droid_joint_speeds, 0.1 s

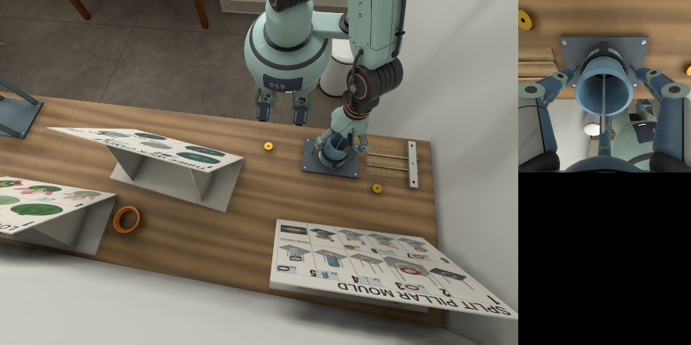R joints -30 18 125 -8 31 158, 327 195 104, 1 0 -100, -51 -86 0, 100, tips 0 -58 147, 50 29 147, -50 29 147. Torso joints 281. Base. Camera 673 51 731, -32 -11 -94, -16 99 -6

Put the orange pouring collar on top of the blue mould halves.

[-0.02, -0.39, -0.15, 0.14, 0.57, -0.13, 0.29, 0.000, 0.000, 0.000, 0.000, 0.000, 0.000, 0.000, 0.000, 0.000, 0.000, 0.000, 0.000, 0.00]
